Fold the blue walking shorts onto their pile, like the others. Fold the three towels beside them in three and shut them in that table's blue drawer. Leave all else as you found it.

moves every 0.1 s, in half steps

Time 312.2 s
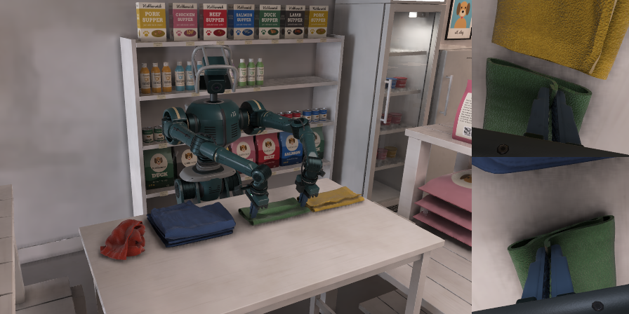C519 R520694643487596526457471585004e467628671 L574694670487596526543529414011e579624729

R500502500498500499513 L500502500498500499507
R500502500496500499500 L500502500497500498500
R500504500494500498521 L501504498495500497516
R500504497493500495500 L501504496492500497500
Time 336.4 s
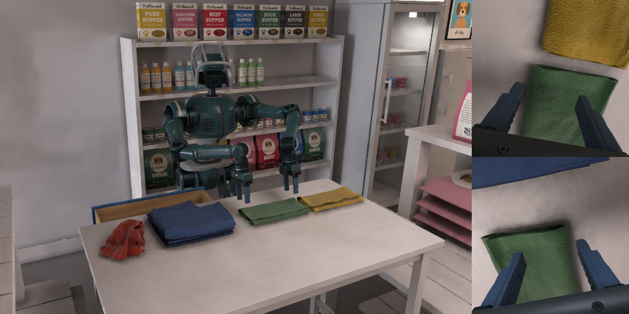C519 R511686660508598485456517588061e440644702 L565686686508598484544482412063e573616767

hold
hold
R500506500500500500493 L500504500502500501492
R500510500 L500510500
R500518500502500501500 L498518499
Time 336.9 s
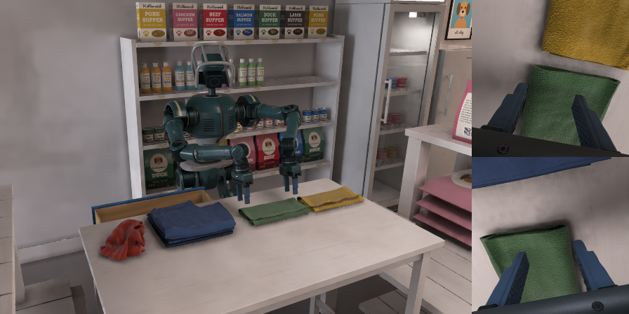C519 R511687660508598485456517588054e440644703 L565688686507599485544483412055e573617767

R500522500 L498522499
R500526500502500501500 L499526502502500501500
R500526497502500501500 L500526500
R500528497502500501500 L498526499503500500500
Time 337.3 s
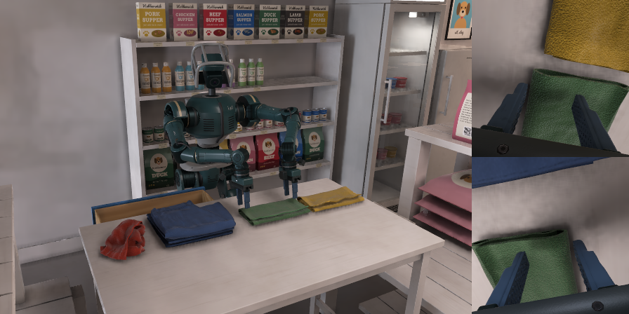C519 R511693659507599486456516588054e441646703 L564693686507599486544484412055e572620766

R500528497502500501500 L498528499503500500500
R500526500502500501500 L500526500502500501500
R500524500 L500524500
R500518500 L500520500502500501500
